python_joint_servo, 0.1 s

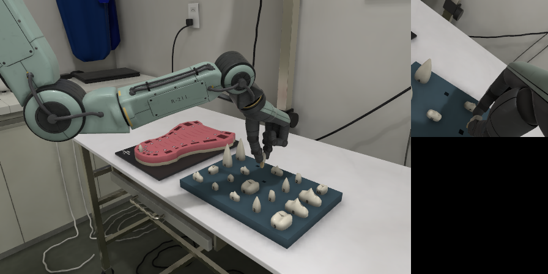R joints 19 13 91 17 -70 -27, 642 -119 861, 1 0 -100, 99 13 1, 0, tips 20 43 149, 21 69 151, 8 53 82, -13 49 74. Torso joints 717. Camera 138 -660 1209, 48 79 -38, 85 -53 -3
arm.servo_j([0.334, 0.221, 1.597, 0.289, -1.227, -0.479])
arm.gripper.move(0.000)
arm.move_thumb(0.020, 0.043, 0.149)
arm.move_index(0.021, 0.069, 0.151)
arm.move_middle(0.008, 0.053, 0.082)
arm.move_ring(-0.013, 0.049, 0.074)
torso.move(0.717)

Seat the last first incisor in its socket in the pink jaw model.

arm.servo_j([0.272, 0.154, 1.765, 0.247, -1.322, -0.398])
arm.move_thumb(0.021, 0.050, 0.147)
arm.move_index(0.023, 0.062, 0.149)
arm.move_middle(0.008, 0.053, 0.079)
arm.move_ring(-0.013, 0.049, 0.072)
